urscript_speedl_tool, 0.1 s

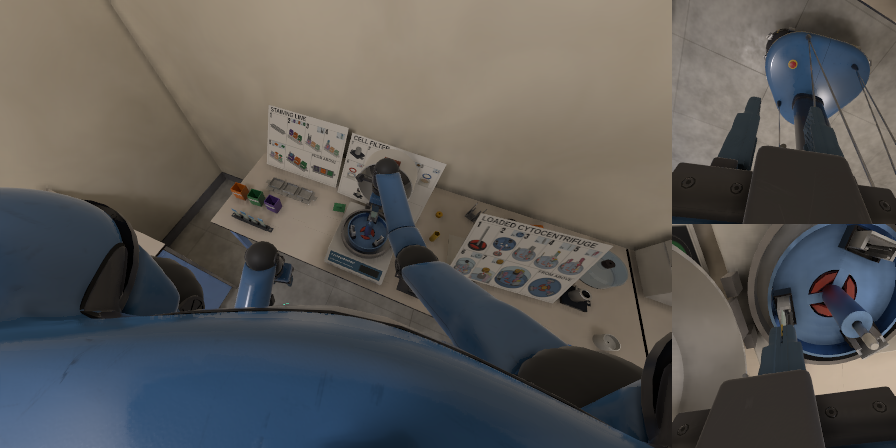R 161 770 482, 1 100 -1, -39 -1 -92, 0. L -176 734 182, 0 100 0, 99 0 -14, 44. Base. Camera 954, 0 88 47, 100 0 0

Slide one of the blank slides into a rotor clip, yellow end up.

speedl(in_tool([0.000, 0.001, 0.016, 0.00, 0.00, 0.00]), a=5) # right
rq_move(255) # right
speedl(in_tool([0.000, 0.000, 0.000, 0.00, 0.00, 0.00]), a=5) # left
rq_move(136) # left
set_base([0.000, 0.000, 0.00])
